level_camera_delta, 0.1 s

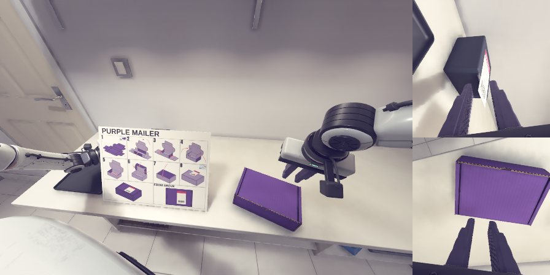R 267 365 271, 17 93 33, -89 0 45, 24. L -344 469 550, 66 22 72, 9 -97 22, 30. Base. Head 26 38. Camera 554, 0 62 79, 100 0 0

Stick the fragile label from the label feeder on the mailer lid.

R500499500 L519505508499500500495 B500500500
